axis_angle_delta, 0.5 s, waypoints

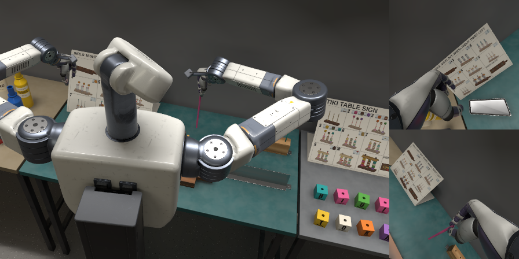R 576 -174 356, 6 6 -100, 96 29 8, 0, tips 15 35 124, 17 52 126, 7 45 64, -10 42 57, -22 41 52. L 622 361 314, 0 0 -100, -99 17 0, 27, tips 15 -18 124, 15 -76 126, 7 -44 74, -10 -40 66, -21 -39 59. Base. Camera -561 -174 1281, 71 1 -71, 8 -99 7

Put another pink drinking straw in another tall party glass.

right position: -6.4 13.8 2.6; rotation: 0.79 -0.61 -0.02 2.7; gripper: 0.0; thumb: 0.0 0.7 -0.2; index: 0.1 -0.6 -0.2; middle: 0.0 0.0 0.0; ring: 0.0 -0.1 0.1; little: 0.0 0.0 0.0
left position: 0.0 0.0 0.0; gripper: 2.7; thumb: 0.0 0.0 0.0; index: 0.0 -0.1 0.0; middle: 0.0 0.0 -0.1; ring: 0.0 0.0 0.0; little: 0.0 0.0 0.0
